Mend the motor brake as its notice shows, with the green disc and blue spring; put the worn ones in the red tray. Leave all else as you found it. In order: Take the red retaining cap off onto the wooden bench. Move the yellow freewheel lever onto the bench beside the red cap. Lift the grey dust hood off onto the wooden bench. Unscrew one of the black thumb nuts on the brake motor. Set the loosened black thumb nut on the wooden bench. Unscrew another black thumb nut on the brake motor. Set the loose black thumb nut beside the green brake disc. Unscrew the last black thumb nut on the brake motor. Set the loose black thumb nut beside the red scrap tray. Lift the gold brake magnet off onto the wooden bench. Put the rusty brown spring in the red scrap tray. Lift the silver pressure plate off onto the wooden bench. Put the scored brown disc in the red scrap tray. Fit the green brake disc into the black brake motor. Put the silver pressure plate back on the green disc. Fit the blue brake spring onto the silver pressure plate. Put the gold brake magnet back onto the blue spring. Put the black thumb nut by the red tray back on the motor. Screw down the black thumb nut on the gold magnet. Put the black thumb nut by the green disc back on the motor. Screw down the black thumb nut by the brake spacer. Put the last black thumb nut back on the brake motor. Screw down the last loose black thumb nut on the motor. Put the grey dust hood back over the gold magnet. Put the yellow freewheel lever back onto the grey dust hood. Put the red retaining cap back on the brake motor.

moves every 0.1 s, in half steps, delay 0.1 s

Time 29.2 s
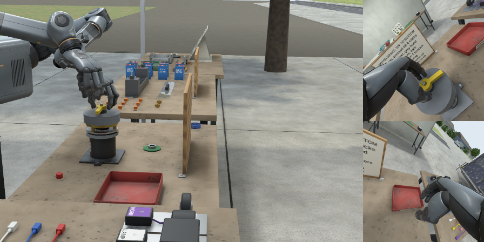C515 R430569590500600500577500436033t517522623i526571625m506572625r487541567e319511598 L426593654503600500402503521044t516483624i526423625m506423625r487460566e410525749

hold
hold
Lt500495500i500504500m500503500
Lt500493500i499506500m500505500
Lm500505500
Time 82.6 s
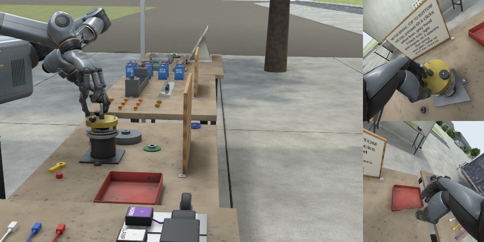C515 R430569590500600500577500436033t517522623i526571625m506572625r487541567e319511598 L418600660500600500402500480034t518476623i526429625m506421626r487460566e410525741

L487500550m500510498
L519502534m500507498
L551500511i499508499m500501500
L541500486e499498494
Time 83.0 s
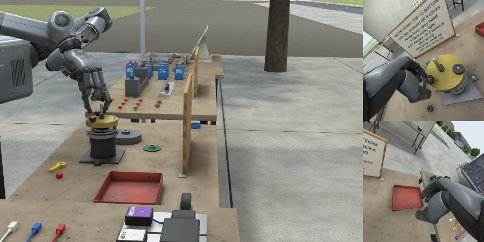C515 R430569590500600500577500436033t517522623i526571625m506572625r487541567e319511598 L419600668500600500402500480032t517477623i526427625m506431624r487460566e410524749

L513502473i500501500m500498501e497498472
L509500467i500499500
L511500467t504495500m500499500
L483500466t505492500
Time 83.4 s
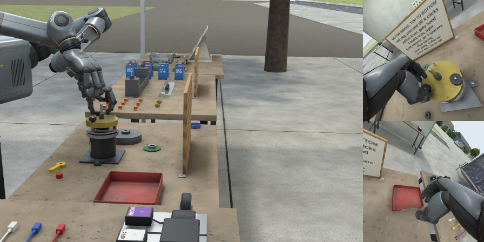C515 R429569590500600500577500436033t517522623i526571625m506572625r487541567e319511598 L424600663500600500402500480037t514484624i526429624m506430625r487460566e410525746

L451500473t504492500
L456498502t501498500
L479498534t499501500
L485502552m500508498
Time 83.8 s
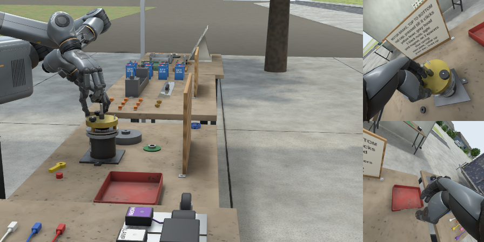C515 R430569590500600500577500436033t517522623i526571625m506572625r487541567e319511598 L418600660500600500402500480034t518476624i526429624m506421626r487460566e410525741

L487500551m500510498
L519502534i499507499m500507498e499494532
L551502509i499509499m500501500
L541500486i500504500m500499501
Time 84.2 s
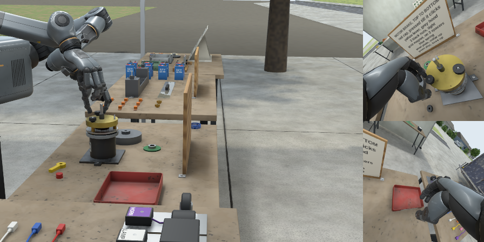C515 R429569590500600500577500436033t517522623i526571625m506572625r487541567e319511598 L420600668500600500402500480031t517477624i526428624m506431624r487460566e410524749

L513502473i500500501m500498501
L509498467i500499500
L511498467t504495500i500499500
L483500467t505493500
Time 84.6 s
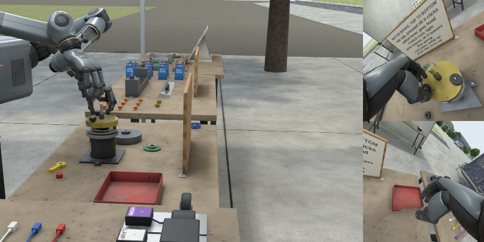C515 R429569590500600500577500436033t517522623i526571625m506572625r487541567e319511598 L424600663500600500402500480037t514483624i526430625m506429625r487460566e410525746

L451502473t504492499
L458500502t501498500
L479498534t499500500
L483500552t498502500m500507498e500488540
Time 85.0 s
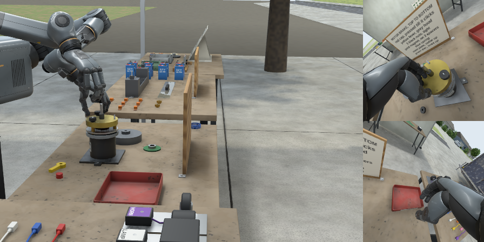C515 R430569590500600500577500436033t517522623i526571625m506572625r487541567e319511598 L418600660500600500402500480034t518476624i526429625m506421626r487460566e410525741

L487500550t499501500m500510498
L519500532
L551500511i499509499m500501500
L541500488i500504499m500499500
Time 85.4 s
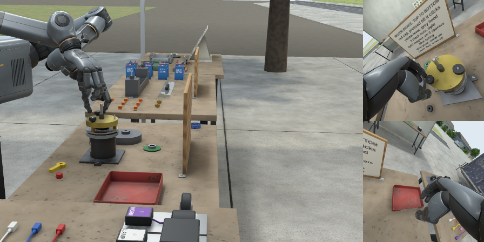C515 R429569590500600500577500436033t517522623i526571625m506572625r487541567e319511598 L420600668500600500402500480031t517477624i526428625m506431624r487460567e410524749

L513502473i500501500m500498500
L509500467i500499500
L511500467
L483500466t505493499i500499500e495496464
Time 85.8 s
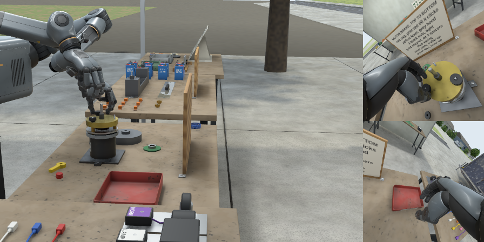C515 R429569590500600500577500436033t517522623i526571625m506572625r487541567e319511598 L424600663500600500402500480037t514483624i526430624m506429624r487460566e411525746

L453500472t504492499
L458500502t501498500
L479498534t499500500
L483500552t499502500m500507499
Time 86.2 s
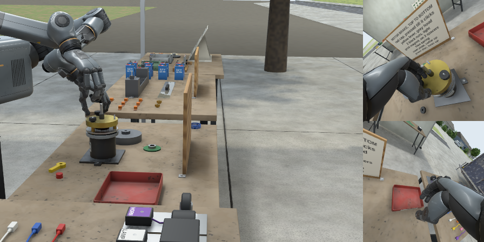C515 R430569590500600500577500436033t517522623i526571625m506572625r487541567e319511598 L418600660500600500402500480034t518476623i526429624m506421626r487460566e410525741

L484500548t499501500m500510498
L506502518m500507498
L527502483i499509499m500501500
L524502478i499508499m500498501
